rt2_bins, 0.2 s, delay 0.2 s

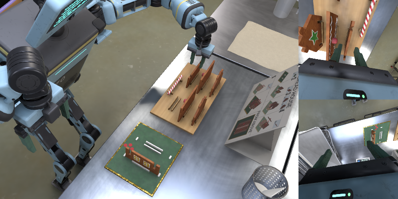R 378 -311 428, 1 0 -100, 0 100 0, 110. L 492 467 119, 0 0 -100, -100 0 0, 38. Base. Camera 767 -546 1045, -29 57 -77, 85 52 7

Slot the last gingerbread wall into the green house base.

0 128 128 128 128 128 128 0 128 128 125 128 127 127 168 128 128 128
